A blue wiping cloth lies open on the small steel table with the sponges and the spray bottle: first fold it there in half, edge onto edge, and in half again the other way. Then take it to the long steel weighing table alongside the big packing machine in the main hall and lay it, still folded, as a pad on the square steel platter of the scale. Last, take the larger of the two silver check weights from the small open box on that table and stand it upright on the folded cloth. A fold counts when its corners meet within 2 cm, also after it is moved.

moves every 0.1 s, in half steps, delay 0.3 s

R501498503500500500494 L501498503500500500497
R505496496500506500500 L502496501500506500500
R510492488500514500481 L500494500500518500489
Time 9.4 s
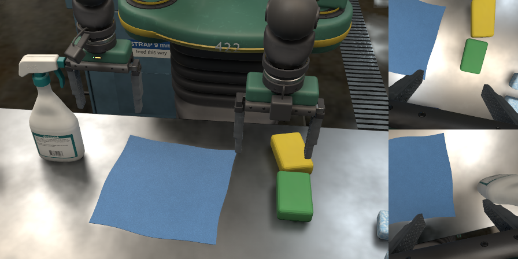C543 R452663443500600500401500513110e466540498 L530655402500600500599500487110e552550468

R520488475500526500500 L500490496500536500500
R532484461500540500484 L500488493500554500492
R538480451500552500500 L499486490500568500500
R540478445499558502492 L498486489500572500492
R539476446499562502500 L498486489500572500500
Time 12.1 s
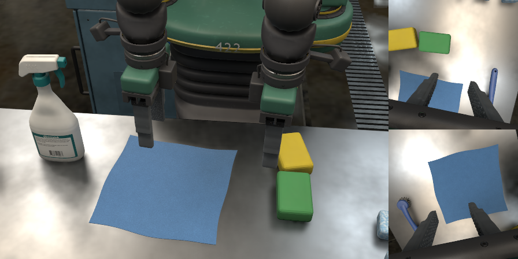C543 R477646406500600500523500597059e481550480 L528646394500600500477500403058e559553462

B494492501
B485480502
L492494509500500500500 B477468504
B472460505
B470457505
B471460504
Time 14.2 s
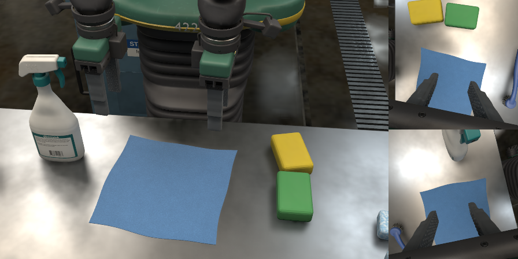C543 R455646427500600500521500598059e458550501 L507646416500600500479500402058e537553485

R499530502e499536497 L499530502e499538497
R499542502e499546497 L499542502e499548497
R501550503e502548494 L499550502e499548494
R501548503e502546494 L501548503e499546494
R501540503e500544496 L501540503e499544497
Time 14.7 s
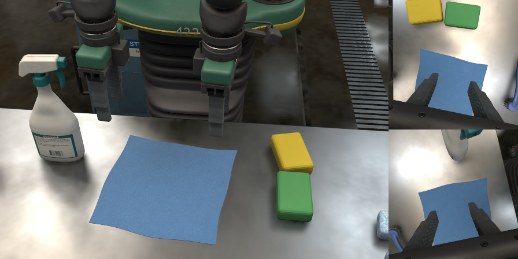C543 R456653428500600500521500598059e458556501 L507653416500600500479500402058e537559485

R501538503e499544497 L501538503e499544497
R501540503e499546497 L500540504e499546497
R499538502e499546497 L499538502e499546497
R499538502e501546498 L499538502e499546497
R499536502e501544498 L501536503e499546497
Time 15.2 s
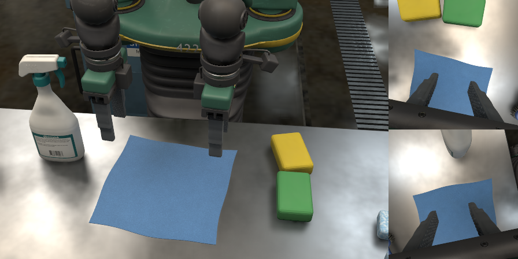C543 R456665428500600500521500598059e458567501 L507665417500600500479500402058e537571484

R501528503e500542500 L501528503e500542500
R501512503e500528500 L501512503e500528500
R501502503
hold
hold
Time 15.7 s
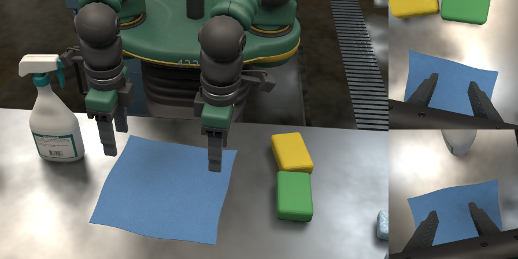C543 R456674428500600500521500598059e458577501 L507674417500600500479500402058e537581485

hold
R499526502 L500526500
R499552502 L499554502
R498572499 L497574501
R498580499 L498582499
